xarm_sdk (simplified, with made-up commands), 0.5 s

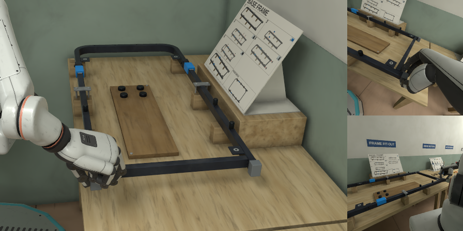R 486 -344 85, -6 31 -95, 95 31 5, 19, tips 17 47 175, 33 88 178, 6 88 178, -14 61 80, -31 59 73. Base. Camera 671 -1317 764, 0 89 -45, 100 3 6
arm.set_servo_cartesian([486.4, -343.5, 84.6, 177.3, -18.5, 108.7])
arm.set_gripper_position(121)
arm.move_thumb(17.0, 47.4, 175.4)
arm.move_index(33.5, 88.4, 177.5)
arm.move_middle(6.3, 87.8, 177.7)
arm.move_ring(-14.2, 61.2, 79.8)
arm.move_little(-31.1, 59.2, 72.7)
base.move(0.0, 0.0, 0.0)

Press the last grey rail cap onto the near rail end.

arm.set_servo_cartesian([487.8, -346.9, 83.6, 177.2, -19.2, 109.3])
arm.set_gripper_position(29)
arm.move_thumb(24.6, 83.5, 159.7)
arm.move_index(30.8, 70.7, 171.1)
arm.move_middle(7.4, 68.9, 169.1)
arm.move_ring(-14.4, 61.4, 79.4)
arm.move_little(-30.3, 58.7, 72.7)
base.move(-0.2, 0.6, 0.1)
